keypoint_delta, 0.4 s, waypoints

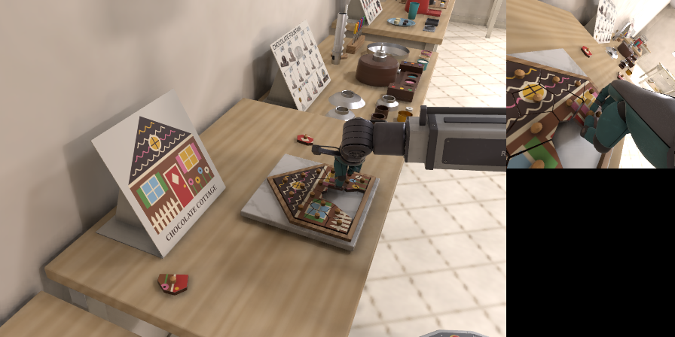R 251 675 960, -1 100 -1, 18 1 98, 0, tips 18 36 104, 19 58 104, 7 33 71, -8 28 65, -17 31 56. Base. Camera 721, 2 55 83, 100 -4 0

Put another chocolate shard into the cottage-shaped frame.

R500511499500499496501499505t500504497i501494497m500500500r500500498l500500501 B500500500
